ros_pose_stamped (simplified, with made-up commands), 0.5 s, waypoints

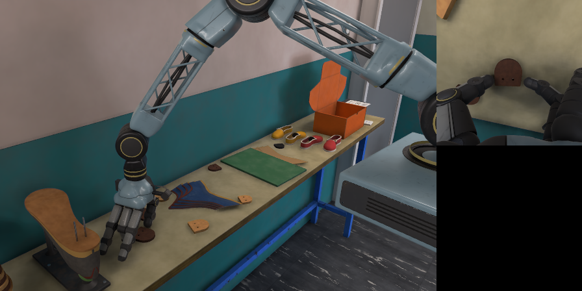R 651 422 816, 0 1 -100, -43 90 1, 59, tips 0 -43 167, 30 125 157, 0 40 168, -30 125 157. Camera -156 871 1468, 67 -63 -39, -68 -74 1
pose: {position: {x: 0.6511, y: 0.4219, z: 0.8162}, orientation: {x: 0.221, y: -0.975, z: -0.005, w: 0.001}}
gripper: {position: 0.0592}
thumb: {thumb_x: 0.0000, thumb_y: -0.0426, thumb_z: 0.1666}
index: {index_x: 0.0303, index_y: 0.1250, index_z: 0.1567}
middle: {middle_x: 0.0000, middle_y: 0.0399, middle_z: 0.1682}
ring: {ring_x: -0.0303, ring_y: 0.1250, ring_z: 0.1567}

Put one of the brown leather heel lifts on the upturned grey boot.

pose: {position: {x: 0.6504, y: 0.4214, z: 0.8102}, orientation: {x: 0.221, y: -0.975, z: -0.005, w: 0.001}}
gripper: {position: 0.0511}
thumb: {thumb_x: 0.0000, thumb_y: -0.0375, thumb_z: 0.1596}
index: {index_x: 0.0303, index_y: 0.1243, index_z: 0.1569}
middle: {middle_x: 0.0000, middle_y: 0.0349, middle_z: 0.1612}
ring: {ring_x: -0.0303, ring_y: 0.1243, ring_z: 0.1569}
